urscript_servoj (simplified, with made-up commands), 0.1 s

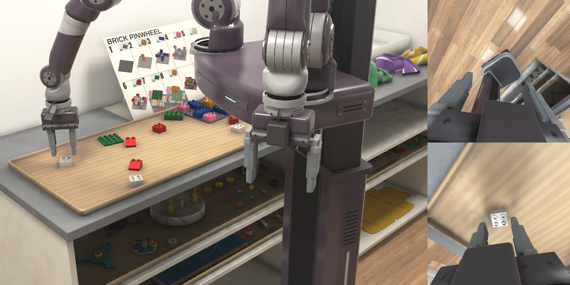R joints 37 58 41 54 0 27 70, 416 -455 55, 0 -1 -100, -96 29 -1, 44. L joints 49 2 25 142 1 11 -5, 188 336 280, 1 1 -100, 71 -71 0, 94. Torso joints 833. Base. Camera 665 1104 742, -38 -83 -40, -91 42 -1
right: servoj([0.6398, 1.0061, 0.7191, 0.9351, -0.0067, 0.4721, 1.2264])
right: rq_move(134)
left: servoj([0.8639, 0.0277, 0.4280, 2.4869, 0.0105, 0.1887, -0.0872])
left: rq_move(0)
set_torso([0.833])
set_base([0.000, 0.000, 0.0000])

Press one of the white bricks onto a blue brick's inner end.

right: servoj([0.6426, 1.0194, 0.7170, 0.9271, 0.0021, 0.4683, 1.2202])
